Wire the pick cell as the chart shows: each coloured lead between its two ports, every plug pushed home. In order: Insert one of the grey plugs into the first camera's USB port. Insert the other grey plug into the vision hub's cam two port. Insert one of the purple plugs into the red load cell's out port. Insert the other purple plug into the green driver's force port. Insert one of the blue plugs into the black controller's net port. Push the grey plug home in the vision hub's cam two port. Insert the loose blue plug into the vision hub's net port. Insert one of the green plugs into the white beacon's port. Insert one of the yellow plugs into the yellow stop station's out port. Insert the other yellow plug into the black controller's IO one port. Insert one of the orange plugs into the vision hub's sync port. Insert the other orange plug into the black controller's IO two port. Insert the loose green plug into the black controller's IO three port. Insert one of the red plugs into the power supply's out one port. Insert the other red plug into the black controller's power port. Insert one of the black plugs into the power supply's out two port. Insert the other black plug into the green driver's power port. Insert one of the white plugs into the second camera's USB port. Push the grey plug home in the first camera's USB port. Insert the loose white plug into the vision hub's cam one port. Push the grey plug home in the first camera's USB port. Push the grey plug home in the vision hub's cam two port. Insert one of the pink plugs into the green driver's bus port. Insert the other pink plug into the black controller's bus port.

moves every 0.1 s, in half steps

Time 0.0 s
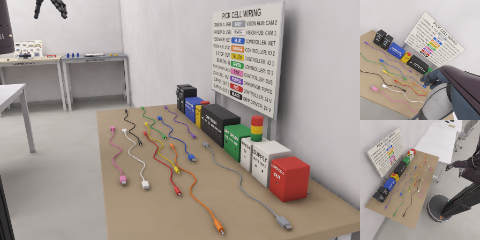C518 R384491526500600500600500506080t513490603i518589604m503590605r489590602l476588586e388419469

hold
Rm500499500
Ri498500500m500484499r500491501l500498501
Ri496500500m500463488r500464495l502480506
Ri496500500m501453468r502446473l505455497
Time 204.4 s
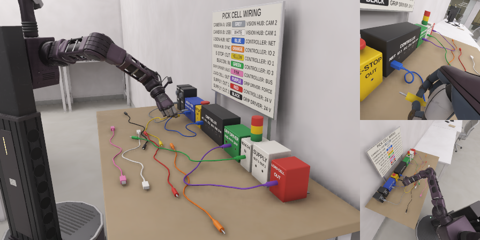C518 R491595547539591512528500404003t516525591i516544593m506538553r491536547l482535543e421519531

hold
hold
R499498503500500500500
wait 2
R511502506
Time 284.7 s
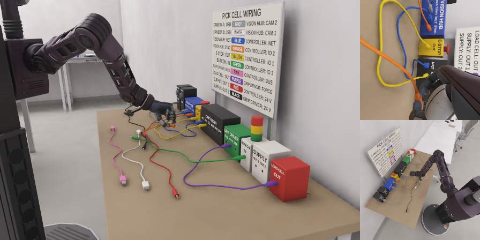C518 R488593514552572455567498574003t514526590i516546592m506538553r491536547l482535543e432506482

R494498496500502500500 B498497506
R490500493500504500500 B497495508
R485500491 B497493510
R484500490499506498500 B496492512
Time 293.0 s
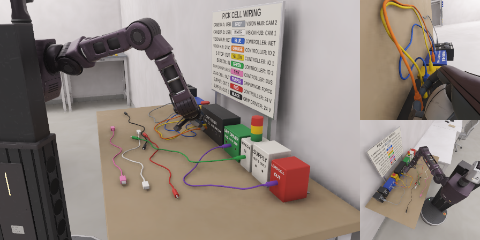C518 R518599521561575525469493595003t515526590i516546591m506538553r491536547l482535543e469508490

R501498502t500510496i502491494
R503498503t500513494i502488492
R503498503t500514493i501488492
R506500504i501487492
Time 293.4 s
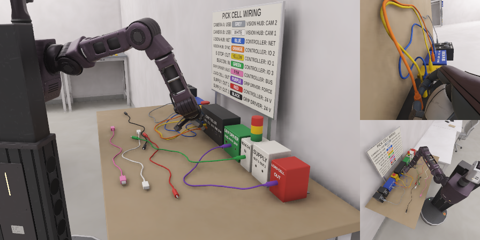C518 R518599521561575525469493595003t515526591i517546591m506538553r491536547l482535543e469508490

R508500503t501515493
R510500502
R510502502
hold
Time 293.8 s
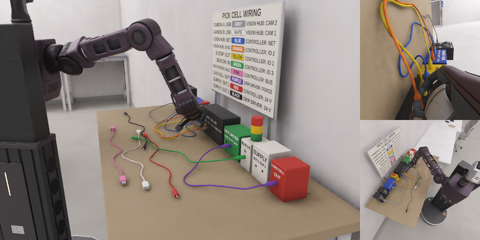C518 R519599521561575525469493595003t515526591i516546592m506538553r491536547l482535543e469508491

R508500503
hold
hold
hold
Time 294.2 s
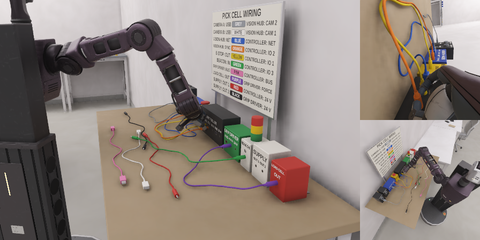C518 R520599521561575525469493595003t515527591i516546592m506538553r491536547l482535543e469509491

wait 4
R503500501t501516492i503484489
R500500500t500515492i502485490
Rt500505498i501495497
Rt500499500i500501500
Rt500496500i500503500
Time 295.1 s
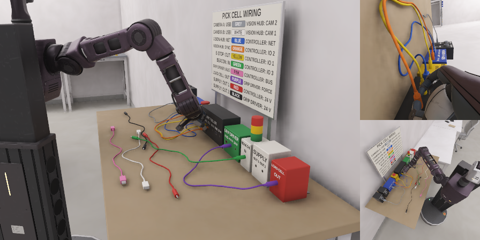C518 R520599521561575525469493595003t515526590i517547592m506538553r491536547l482535543e469509491

Rt500495500i500504500
Ri500503500
Rt500501500
R489500500499502503500i499502500
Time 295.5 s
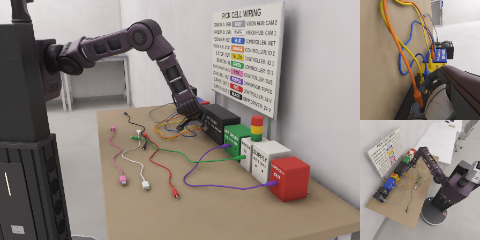C518 R520599521561575525469493595009t515522590i516550592m506538553r491536547l482535543e469509491

R481500497498504505500
R474500496496504506500
R476500495496504506500i500503500m500500501r500499501l500499501e494492492
R484500498i500502500m500499505r500498503l500500502
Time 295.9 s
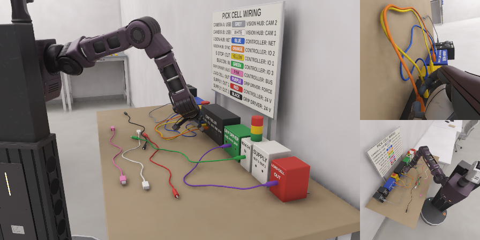C518 R516599520559578523472493596008t515525590i515552592m506538553r491536547l482535543e468506490

R492500501499502503500m500498506r500499505l500499503
Ri499500500m500499506r500499504l501498505
Rt500505500i500495500m500500505r500500506l501498505
R498498501
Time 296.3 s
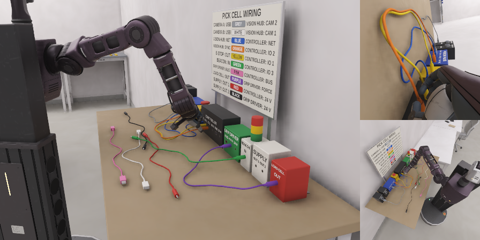C518 R516599520558579522473493596006t515525591i515552592m506536560r492534553l482533548e468506489

Ri500495500r500500503
Rl500500501
Rt499502500i500499500
Rt499498500
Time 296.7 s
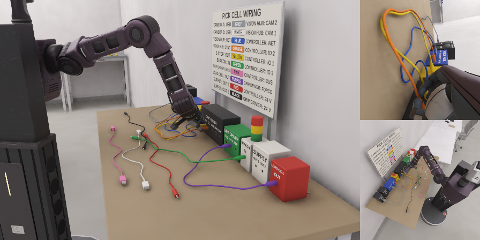C518 R516599520558579522473493596000t515530591i515548592m506537562r492534556l482533550e468506489

R499500503t500502498i501496498r500500499l500500499
R502500504t501507496i502492496m500500497r500500497l500500498
R506500504t502509495i502491495l501500498
R509500505t501508497i501492496l501500498
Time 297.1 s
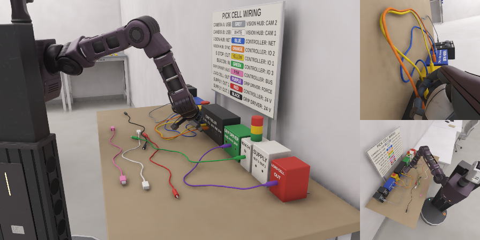C518 R516599520558579522473493596000t516530589i518546591m506537559r492534553l482533548e468506490

R511500506t500507497m500500497r500500498l501501498
R514500507i500493497r500500498
R516500506t500506498m500500497r500500498l500500498
R516500506t500505498i501494497m500500497r500500498l500500498
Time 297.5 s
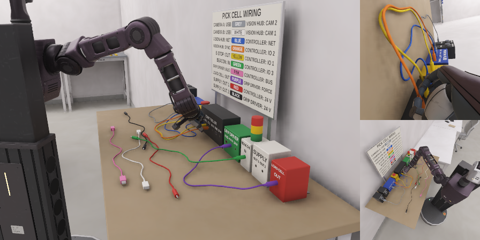C518 R517599520557579522473493596000t516530589i517545591m506537556r492534551l482533546e468507491

R519500507i500495498r500500498
R519500509t499504499m500500498r500500498l500500498
R519500507m500501498r500501498l500501498
R516498506
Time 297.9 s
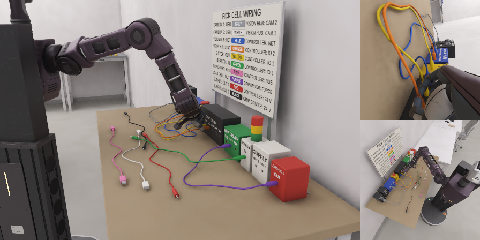C518 R518600521557579522472493596000t517530589i517545590m506537553r492534548l482534544e469508491

Rt499505499i500494498
Rr500501499l500501499
Rt499506498
hold
R511498504r499501499
R503496501
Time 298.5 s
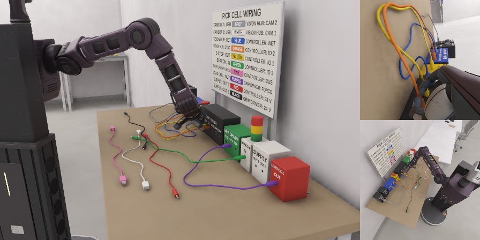C518 R518599521558579522472494596000t516531589i517545591m506538553r491536547l482535542e469508491

R498494501t499504499i500495498r500501500l500500501
Rt499500500i500501500m500499504r500499503l501499503
Rt499496501i499507500m500498507r500498507l501498506
R501496502t499494501i499509500m500500506r500499504l501497505
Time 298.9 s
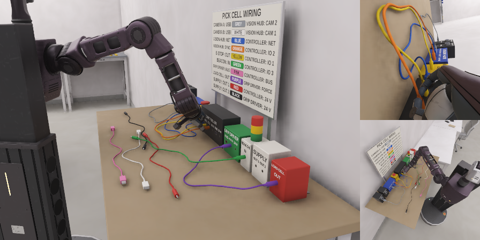C518 R518599521558579522473493596001t516529590i516549591m506536558r491534551l482534547e469507491

Rt498494502i498509501m499500505l500499504
Rt499496501i499504501m499500504r500500502
hold
Rt500500499m500500501l500500501
R492490501r500500502
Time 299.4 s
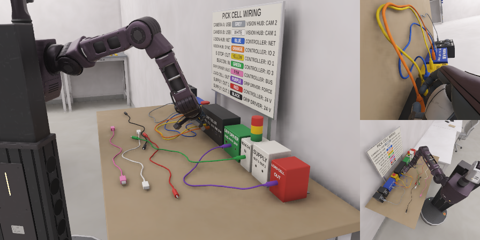C518 R518599521558579522473493596009t514524591i515555592m505536562r492534554l482533549e469507491

R486476498
R475460494
R467446491
R465444491e470450483
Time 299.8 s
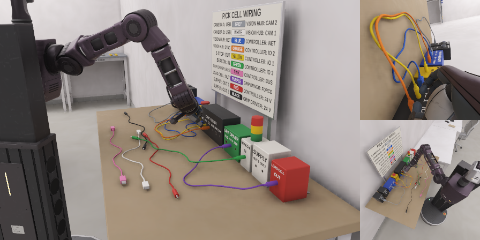C518 R514593519558579522473494596008t514524590i515555592m505536562r492534555l482533550e465500489

R471452493e472458486
R480468496
hold
hold
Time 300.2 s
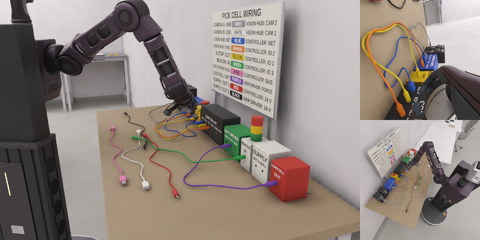C518 R510586518558579522473494596008t514524590i515555592m505536562r492534555l482533550e461494487

hold
hold
R498498501
R498492501e502496499
R499480503e502484499
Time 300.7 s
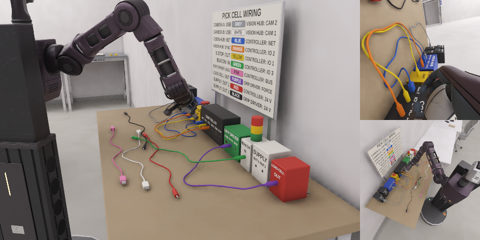C518 R510585518558579522473493596008t514524590i515555592m505536562r492534555l482533550e461493487

R497464503e503468501
R497452503e501456502
R496440502e497446503
R498446501e499452503
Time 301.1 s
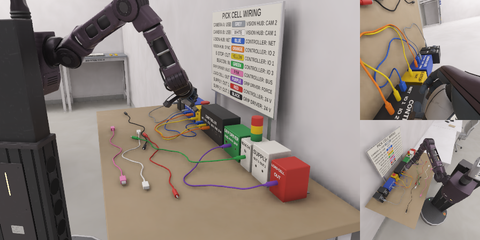C518 R510577518558579522473493596008t514524590i515555592m505536562r492534555l482533550e460485487

R498450501e501456502
R499456503e503460501
R499458503e503460501
R499456503e503460501
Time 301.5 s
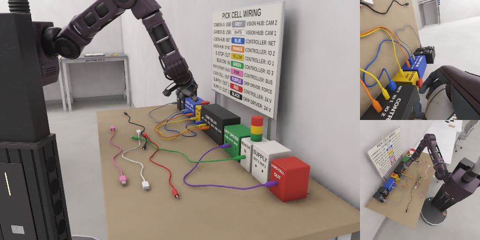C518 R510568518558579522473493596008t514524590i515555592m505536562r492534555l482533550e460476487

R499458503e504460500
R499450503e503456501
R498452501e503456501
R496452502e501456502
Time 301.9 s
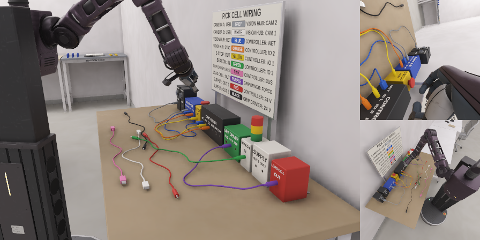C518 R511559518558579522473493596008t514524590i515555592m505536562r492534555l482533550e460468487

R496456502e503460501
R497458503e503460501
R499464503e506466499
R499474503e508476499
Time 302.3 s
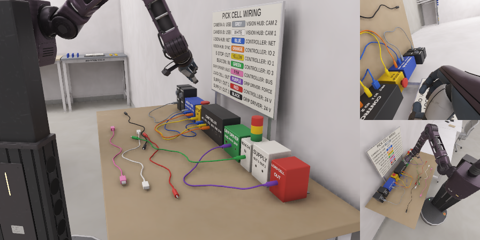C518 R510552518558579522473493596008t514524590i515555592m505536562r492534555l482533550e460460487

hold
hold
hold
hold
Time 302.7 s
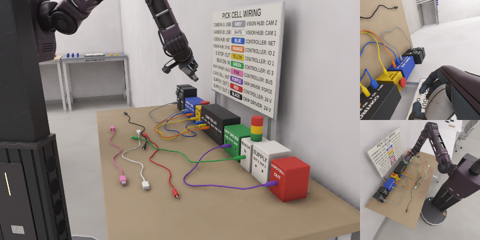C518 R511550518558579522473493596008t514524590i515555592m505536562r492534555l482533550e461458487

hold
B498499500
B490497500
B478493500
B465488500
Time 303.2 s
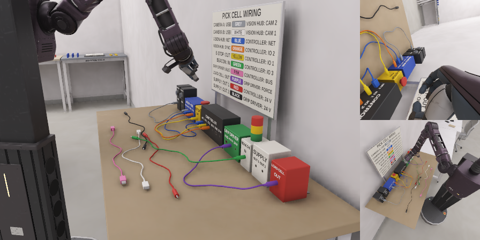C518 R511550515558579521473494596008t514524590i515555592m505536562r492534555l482533550e461458482

B454484500
R499500492 B446482500
B442481501
B442481501
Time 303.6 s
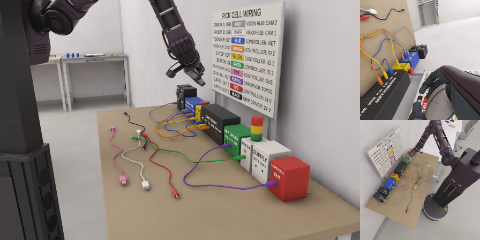C518 R515550492558579522473493596008t514524590i515555592m505536562r492534555l482533550e465458461

B445482500
B451483500
B462487500
B474491500
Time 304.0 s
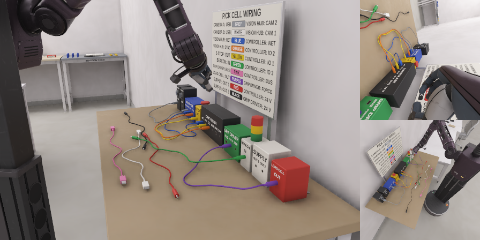C518 R519550471558579522473493596008t514524590i515555592m505536562r492534555l482533550e469458440

B487496500
hold
hold
hold
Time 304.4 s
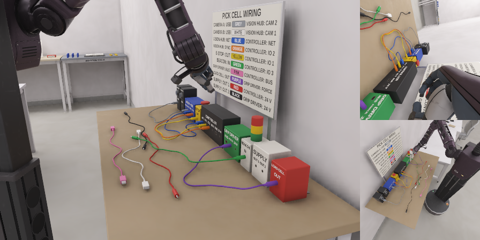C518 R519550469558579522473494596008t514524590i515555592m505536562r492534555l482533550e469458437

hold
hold
hold
hold
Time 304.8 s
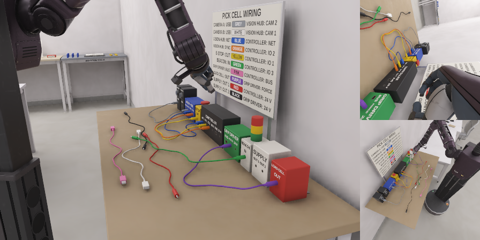C518 R519550468558579522473493596008t514524590i515555592m505536562r492534555l482533550e469458437

hold
hold
hold
R476504520496510511500t500498501i500502500
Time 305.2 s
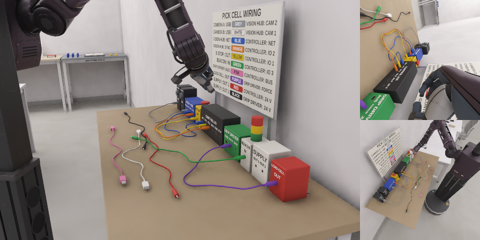C518 R519550468558579522473493596008t514524590i515555592m505536562r492534555l482533550e469458437

R453508541493520523500
R426516564490532537500
R412522577491538543500t500499500
R405532582494542549500
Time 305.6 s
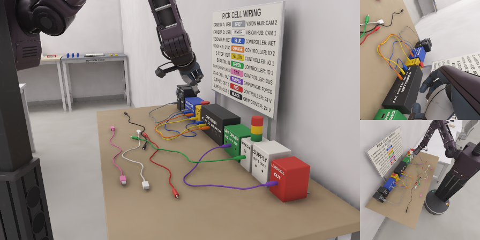C518 R507553478543590508492495600011t514522591i515557592m505536562r492534555l482533550e468454439

R403540581499542551500
R404552578501540552500
R405562576505540550500
R408570574508540547500
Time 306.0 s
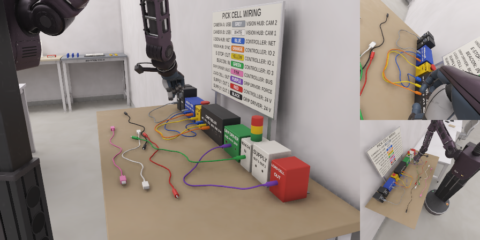C518 R488563492512599501520497598012t514522591i515557592m505536562r492534555l482533550e474458445

R415576569511540543500
R418582566513538543500
R420586562515536539500
R421590559517536538500
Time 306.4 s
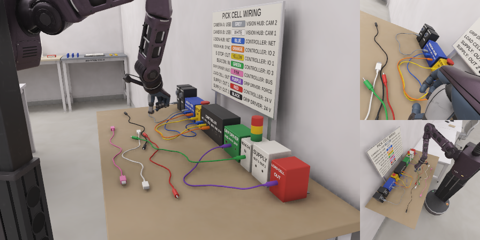C518 R472579505485598509545499589012t514522591i515557592m505536562r492534555l482533550e483476454

R427590557517534534500
R436576548517528528500
R452556535513522518500
R471530519507512510500
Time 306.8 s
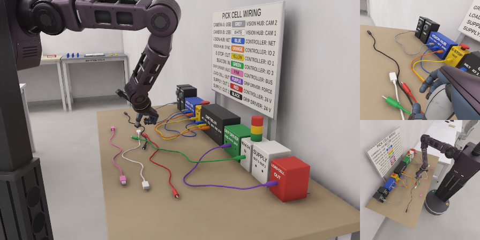C518 R459593515470592524561500579012t514522591i515557592m505536562r492534555l482533550e485498460

hold
R496502502
hold
hold
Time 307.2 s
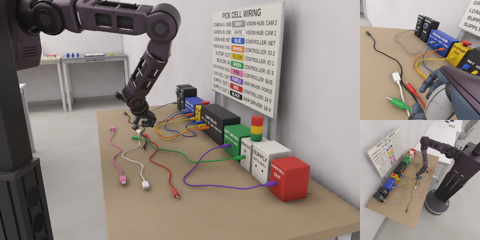C518 R458595515468591525563500578012t514522591i515557592m505536562r492534555l482533550e485501461

R490510507499500498500t500501500i500499500
R479520516498502496500
R468536526498502495500
R465542529498502495500
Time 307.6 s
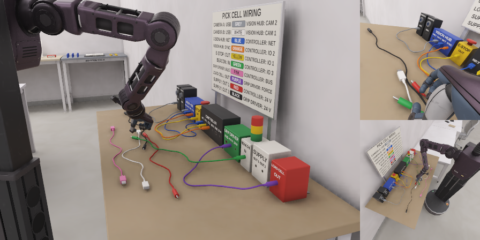C518 R454600518471592524564500577010t514523591i515556592m505536562r492534555l482533550e485506463

R469542525
R478534519498500496500
R485524511
R490518507
